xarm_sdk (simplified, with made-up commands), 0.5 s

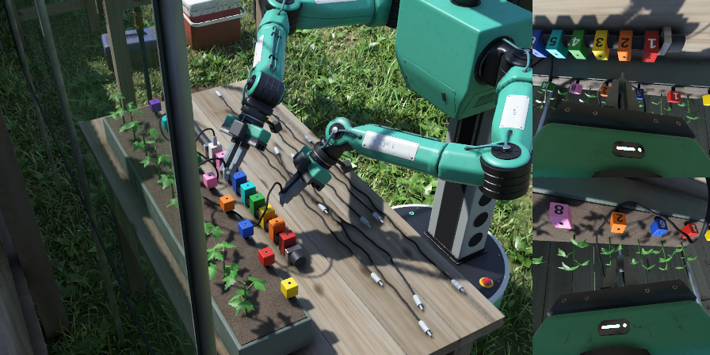R 814 89 219, 64 26 -72, -40 92 -2, 11. L 696 159 140, 68 -13 -72, 22 98 2, 11. Base. Camera 1281 1196 1123, -36 -70 -61, -88 47 -1
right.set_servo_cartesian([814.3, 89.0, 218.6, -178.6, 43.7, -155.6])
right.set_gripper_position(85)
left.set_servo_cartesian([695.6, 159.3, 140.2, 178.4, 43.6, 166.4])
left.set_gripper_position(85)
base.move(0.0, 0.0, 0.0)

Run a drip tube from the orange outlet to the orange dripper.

right.set_servo_cartesian([814.4, 94.0, 182.6, -179.8, 45.3, -157.4])
right.set_gripper_position(0)
left.set_servo_cartesian([709.8, 158.3, 108.3, 180.0, 45.0, 168.5])
left.set_gripper_position(0)
base.move(0.0, 0.1, 0.0)
